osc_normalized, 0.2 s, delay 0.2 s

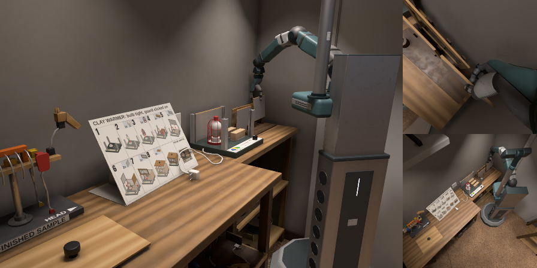R 625 162 176, -39 -46 -80, 52 60 -60, 0, tips 18 52 119, 23 63 100, 5 66 107. Base. Camera -1205 867 471, 95 -16 -27, -17 -99 0

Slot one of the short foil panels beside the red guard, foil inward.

[-0.007, 0.000, 0.311, 0.000, 0.000, 0.000, 1.00, 0.000, 0.000, 0.000, 0.000, 0.000, 0.000, 0.000, 0.000, 0.000, 0.000, 0.000, 0.000]
